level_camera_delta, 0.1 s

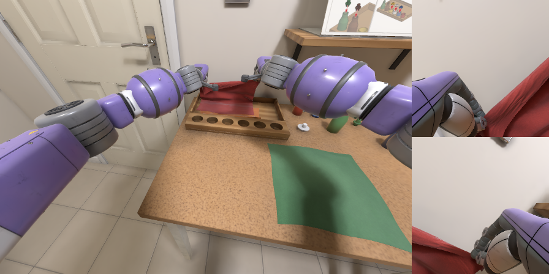R 207 220 591, 10 80 60, 14 -61 78, 0, tips 14 51 120, 23 52 124, 4 56 126, -12 49 122. L -5 257 637, 10 80 60, -13 61 -78, 0, tips 14 -46 122, 17 -57 125, 4 -55 124, -12 -51 122. Base. Head 8 42. Camera 361, 0 67 74, 100 0 0

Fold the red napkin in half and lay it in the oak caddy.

R498505483495500501500t504518490i497485493m501490495r500500500 L498503489495500501500t505477487i503520492m501507496r500499500 B500500500
